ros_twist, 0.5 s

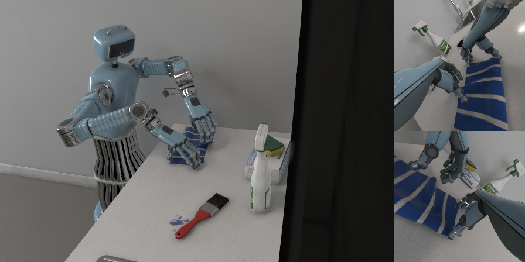R 583 -413 23, -11 -5 -99, 99 -4 -11, 96, tips 18 42 130, 25 156 127, 7 154 127, -11 156 122, -28 155 104. L 618 -282 64, -7 12 -99, -68 72 14, 59, tips 16 -51 128, 25 -127 127, 7 -127 127, -11 -128 123, -27 -131 106. Camera 1051 -1419 758, -32 81 -49, 94 32 -8

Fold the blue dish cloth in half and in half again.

right_twist: {linear: {x: 0.000, y: 0.000, z: 0.000}, angular: {x: 0.00, y: 0.00, z: 0.00}}
right_gripper: {position: 0.092}
right_thumb: {thumb_x: -0.001, thumb_y: 0.003, thumb_z: 0.000}
right_index: {index_x: 0.000, index_y: 0.000, index_z: 0.000}
right_middle: {middle_x: 0.000, middle_y: 0.000, middle_z: 0.000}
right_ring: {ring_x: 0.000, ring_y: 0.000, ring_z: 0.000}
right_little: {little_x: 0.000, little_y: 0.000, little_z: 0.000}
left_twist: {linear: {x: 0.000, y: 0.000, z: 0.000}, angular: {x: 0.00, y: 0.00, z: 0.00}}
left_gripper: {position: 0.060}
left_thumb: {thumb_x: 0.000, thumb_y: 0.000, thumb_z: 0.000}
left_index: {index_x: 0.000, index_y: 0.000, index_z: 0.000}
left_middle: {middle_x: 0.000, middle_y: 0.000, middle_z: 0.000}
left_ring: {ring_x: 0.000, ring_y: 0.000, ring_z: 0.000}
left_little: {little_x: 0.000, little_y: 0.000, little_z: 0.000}
